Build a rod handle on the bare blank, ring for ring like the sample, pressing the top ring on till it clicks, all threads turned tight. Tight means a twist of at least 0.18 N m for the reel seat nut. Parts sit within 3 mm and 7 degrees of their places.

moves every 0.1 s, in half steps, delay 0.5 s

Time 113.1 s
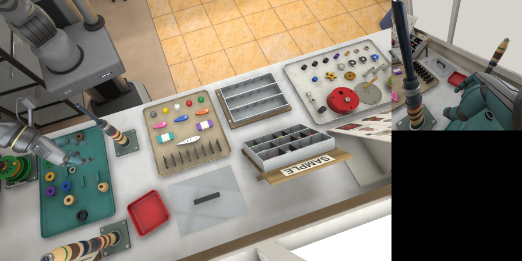C567 R416631284541586529557500418024t512514604i513565605m506536562e379557361

R461550428500548500500
R461550428500550500500
R461548428500550500500
R461548428500550500500
R464546430498548500500
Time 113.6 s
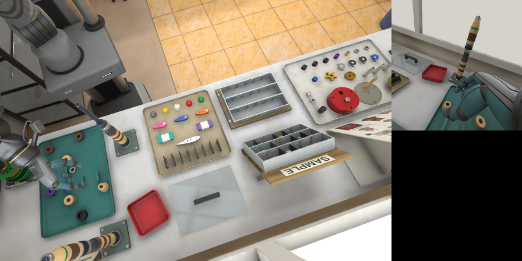C567 R409641270548587514527500404024t512514604i513565605m506536562e383562355

R468542441498540500500e524542469
R475532454498532500500
R484520471
R493508485500510500500
hold
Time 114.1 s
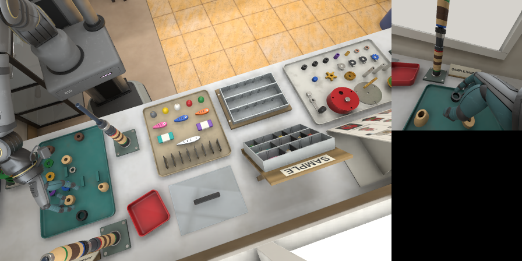C567 R401650255550586498494500400024t512514604i513565605m506536562e387569347

hold
hold
hold
hold
R505504497500504500500
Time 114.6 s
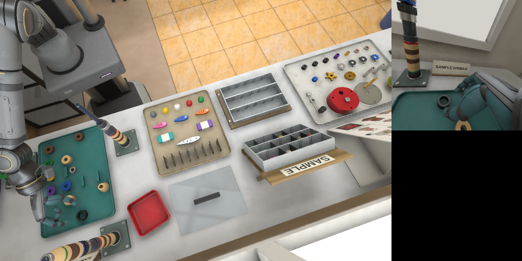C567 R397656246549586487475500403024t512514604i513565605m506536562e390575343

R513510495500508500500
R521520494500514500500
R527528495500516500500
R522530496
R516530497t500504500i500497500
R506520499500504500500t500506500i500495500
R502514500i500495500
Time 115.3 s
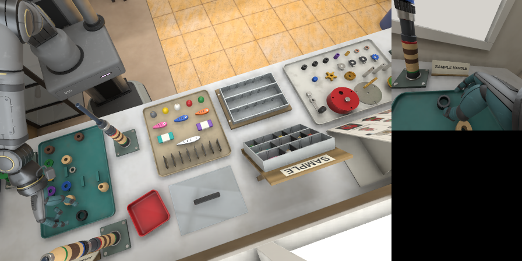C567 R397657246548586486473500404024t512514604i513565605m506536562e390575343

Rt500505500i500495500
Rt500504500i500495500
Rt500499500i500499500
R500498498t501505499i501494499
R500484500t501512497i502488497m500500498
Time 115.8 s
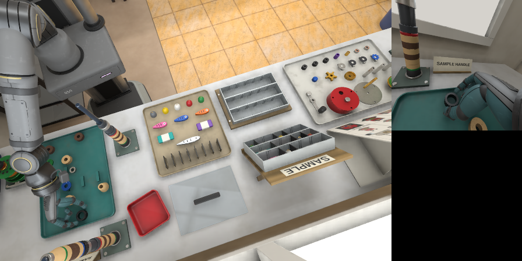C567 R401662245547587483466500406020t512516604i513563605m506536562e394579342

R500468500t501517495i502484495m500500497
R502446508500496500500t501516496
R505432515500490500500t502516496i502484496m500500497
R512424528500478500500m500500497
R518420539500468500500
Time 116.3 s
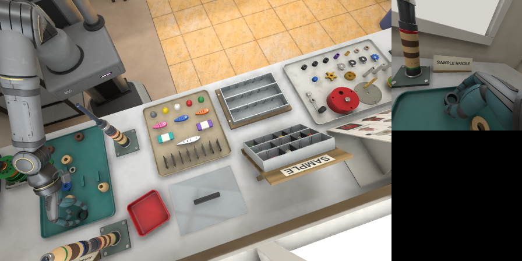C567 R401663245547587483465500406015t513520604i513559605m506536562e394579342

R524416550500458500500i502484495m500500497
R526410558500452500500
R527406564500450500500
R529404564500448500500m500501498
R529404566502448500500e469462547
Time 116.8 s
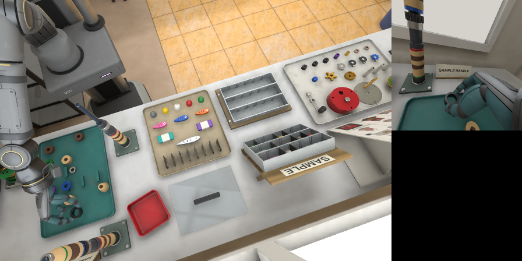C567 R402652247548587485471500404014t513521604i513558605m506536557e391573346

R529402564502448500500
R529402566502448500500
R531402565502448500500
R531402565500448500500
R531404563500450500500
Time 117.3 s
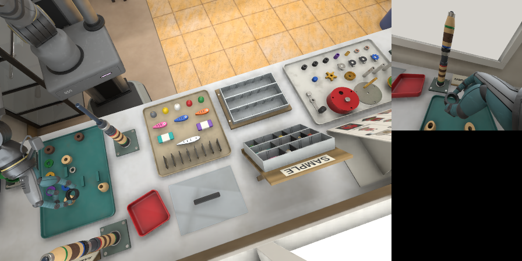C567 R408635259550587500502499400014t513520604i513557605m506537554e384562354

R531402563500450500500
R531404565502450500500
R531406565502448500500
R530412561502450500500
R527426554500452500500
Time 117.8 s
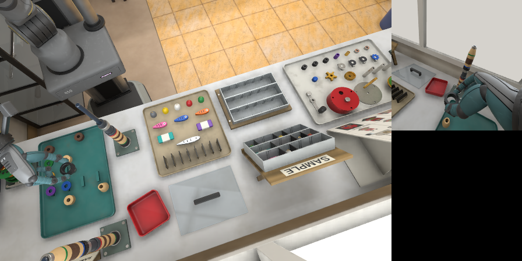C567 R414616273547587518536500407014t513520604i513557605m506537553e377556362

R524442550500458500500
R528458560500470500500
R533470573502482500500
R533482575
R529494566
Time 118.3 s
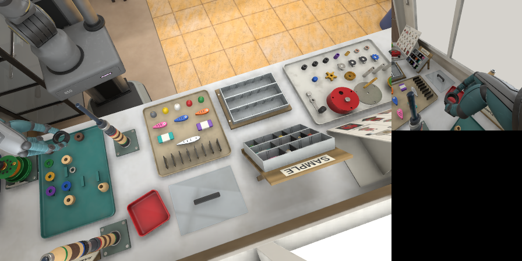C567 R419598285538587532565500424014t513520604i513557605m506537553e373554366

R518502541
hold
R504502507
hold
hold
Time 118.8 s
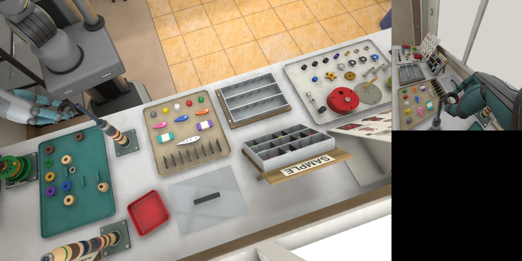C567 R425591298532587538576500435014t513520604i513557605m506537553e370552370

R499510496
R501522496500498500500
R501546494500490500500
R501568496500480500500
R501594496500470500500
R501610496500462500500e562524451
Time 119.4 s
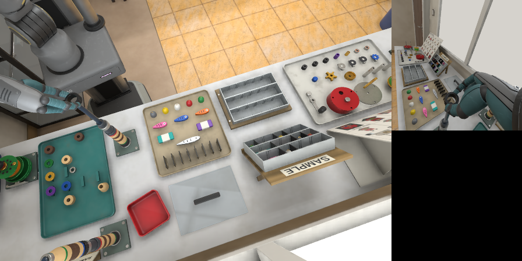C567 R427591302532587538577500436014t513520604i513557605m506537553e366551374

R501606496500464500500
R500588498500468500500
R500562498
R500542500
R500530498
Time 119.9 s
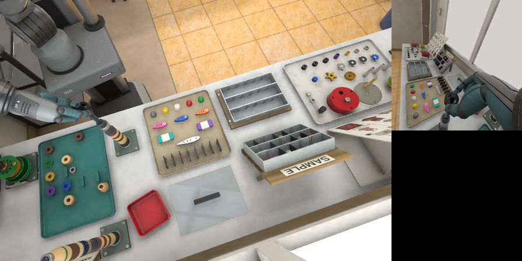C567 R427602302528587541583500444014t513520604i513557605m506537553e370552370

R500524500
R500518500
R500512500500502500500
R498506500500514500500
R498502500500530500500
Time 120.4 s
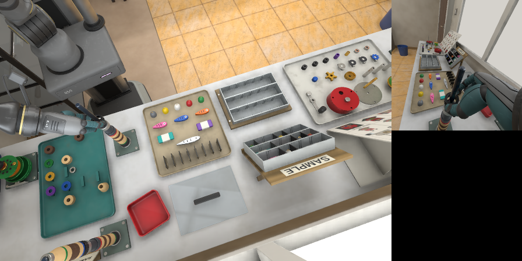C567 R427617302520587546591500459014t513520604i513557605m506537553e379556363

R496500501500544500500
R496500501500548500500t501513497i501489497
R496500501500536500500t500504499i500496499
R498498500t500499500i500501500
Rt500499500i500501500
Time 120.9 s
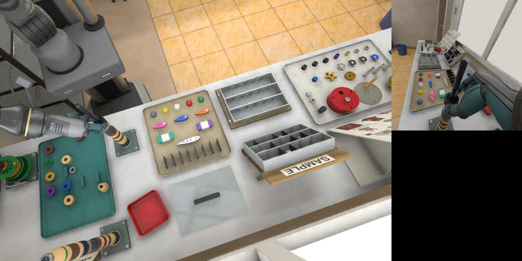C567 R427620302522587545590500456014t513520604i513557605m506537553e379557362

Rt500498500i500501500
Rt501498500i500502500
Rt501498500
hold
Ri500501500m500499504
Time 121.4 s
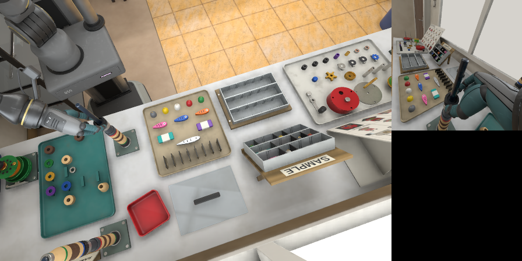C567 R427620302532587539577500436017t512518604i513558605m506537553e373553369

R500500500t500501500m500500505
R498502513m500500505
R496504523m500500505
R495504517m499500504
R493502504
R488502490
R483500485i500495500m500500501
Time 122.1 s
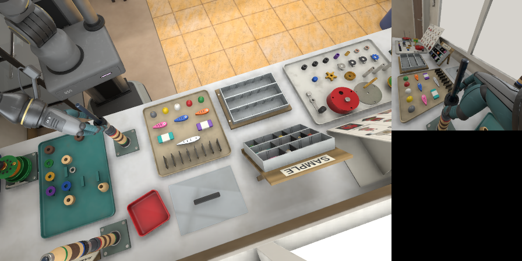C567 R427620302532587538577500436020t513516604i513561605m506537557e373553369

R479500486500502500500
R475500489i500493499
R472500493i500492499
R469500500i500491499
R470500504i501490499
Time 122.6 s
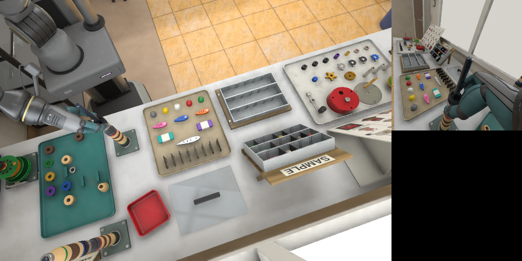C567 R426620304532587538577500436021t513517604i513565606m505537562e371552371

R473500505i501489499
R477500496
R484500483i502489498
R521498453
R558500431i500503500e573534447
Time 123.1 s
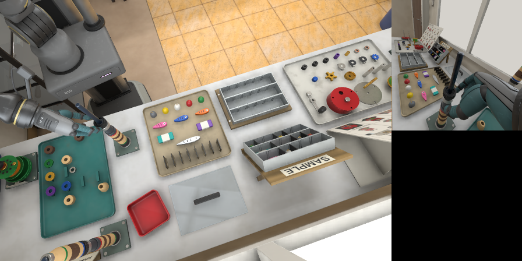C567 R422620302532587538576500435021t513517604i512566606m505537562e371552370

R571502447i499506501
R558502476i499506501
R531500504
R511498514
R498498519
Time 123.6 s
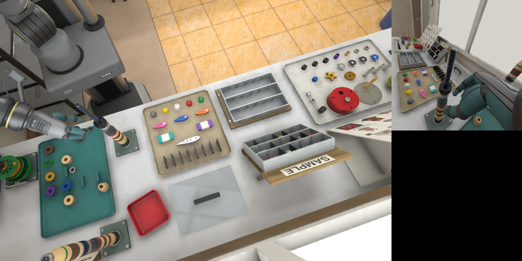C567 R420620299532587538576500435016t513517604i514554604m505537562e371552369

R494500524
R495500527
R498500529t505499500
R504500530t506499501
R512500528t508499501
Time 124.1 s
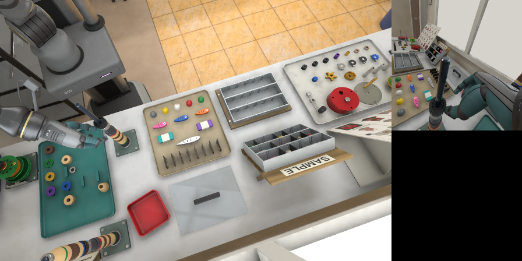C567 R428620295532587538576500435018t511518604i513561605m505537562e379556364

R517500523
R518500519t509503500
R502502522t507506500
R485502525t505507499
R475500517t501506499
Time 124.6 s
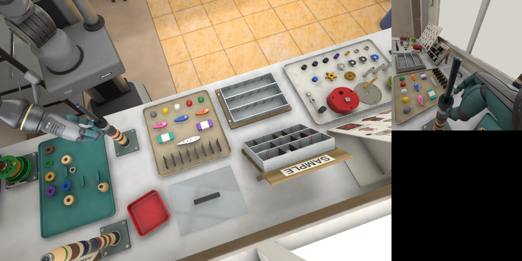C567 R427620299532587538576500435021t508515604i513561605m505537562e375554368

R476500501t497501500
R481500487t495499500
R480500482
R476500484
R473500489i500495500
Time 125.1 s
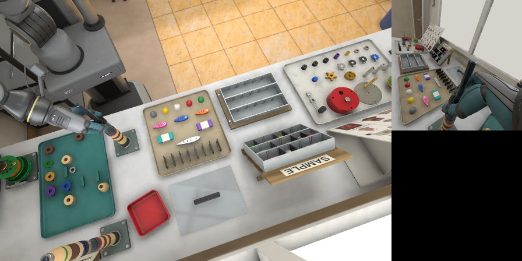C567 R428621304532587538576500435018t518518605i513561605m505537562e372552370

R473500495i500494500
R471500500i500492499
R472500503i501491499
R474500505i501490499
R477500496i502490499
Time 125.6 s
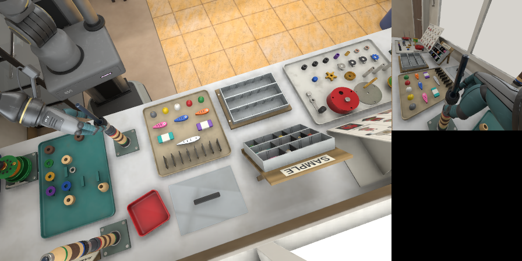C567 R425621302532587538576500435021t513518604i513566606m505537562e371552370

R484500483i502490499
R522498455
R558500431i500501500
R571502447i499505500
R558502476
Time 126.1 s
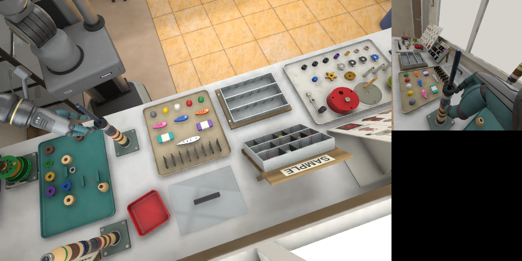C567 R419621302533587538576500435020t513518604i512563606m505537562e370552371

R531500504
R509498516
R498500521
R494500524
R495500525t504499501
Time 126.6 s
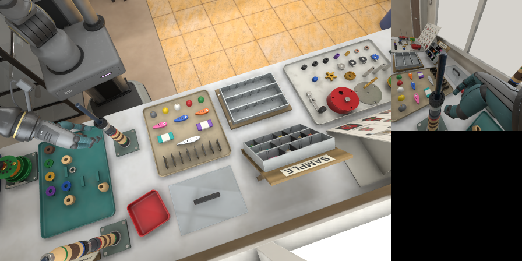C567 R426621294532587538576501435017t513518604i513559605m505537562e377555364

R500500529
R505500527t506499501
R511500526t508499501
R517500523
R516500521t509504500
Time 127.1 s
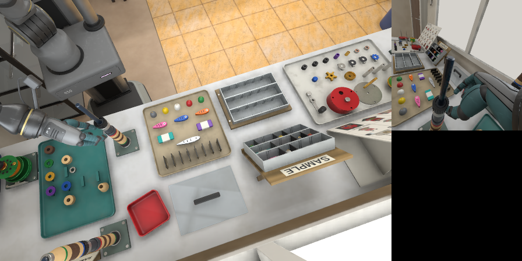C567 R427621296532587538576500435017t509519604i513560605m505537562e377555365

R503500524t507506499
R485500525t504507499
R474500515t501505499
R476500501t497501500
R482500489t496499500
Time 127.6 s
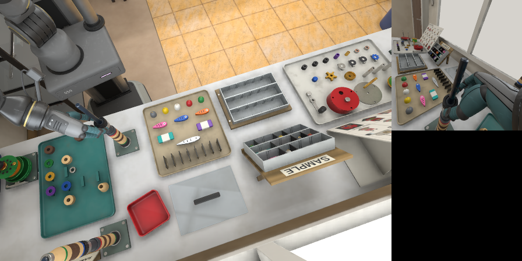C567 R429621302532587538576500435024t514512605i513560605m505537562e374553369

R480500483t496499500i500498500
R476500484500500500500
R473500487i500495500
R470500494
R469500500i500492500
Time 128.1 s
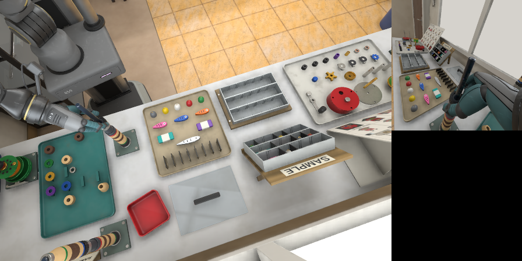C567 R427621304532587538576500435019t516519604i513564605m505537562e370552371

R472500503i500490499
R474502505i500489499
R477502496i501489499
R479500488i502490499e515504491
R485500485i501495499
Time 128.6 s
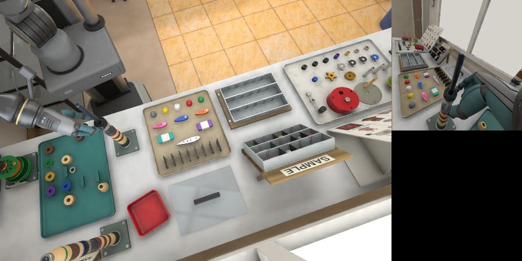C567 R423621302533587538576500435021t513518604i513567606m505537562e371552370

Ri500503500
Ri500505500
hold
Ri500503500
hold
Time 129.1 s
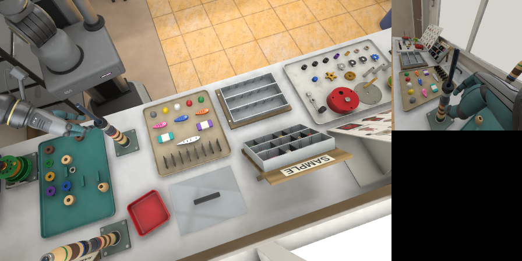C567 R418621301533587538576500435016t513518604i513556605m505537562e370552370

R505500493
R537498468
R568498444
R576500452
R561502478
R531502504
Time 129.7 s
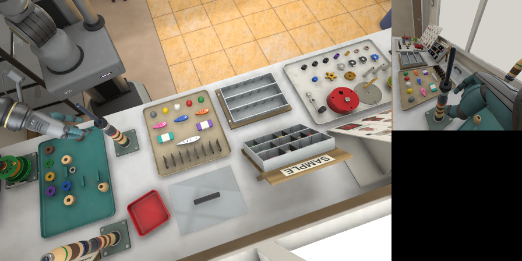C567 R417621300532587538576500435018t513518604i513561605m505537562e372552369

R509500516
R496500519
R493500524
R495500527
R500500529t505498501
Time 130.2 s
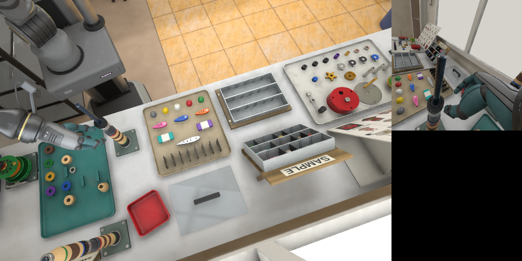C567 R428621294532587538576500435018t513518604i513561605m505537562e379556364

R505500527t507498501
R511500526t508499501
R517500523t509501500
R516500519t508504500
R500500522t506506500
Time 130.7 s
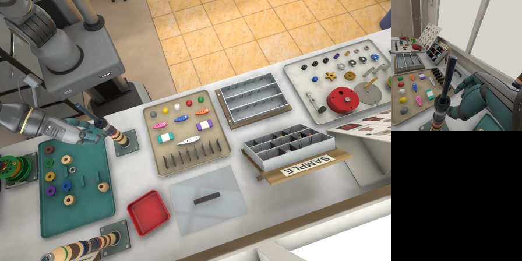C567 R427621297532587538576500435018t508518604i513561605m505537562e377555366

R483500526t504508499
R475500517t501506499
R476500503t497501500
R481500487t495499500
R480500482i500497500
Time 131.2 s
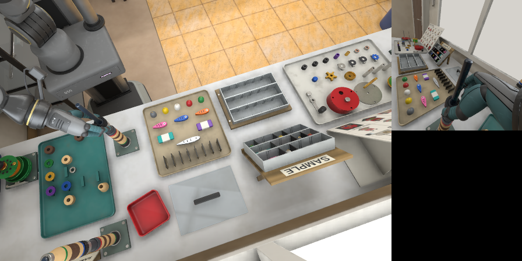C567 R429621302532587538576500435023t516513605i513561605m505537562e375553369

R476500482i499496500
R473500487i499495500
R472500493i499493500
R471500500i500492499
R473500505i501491499
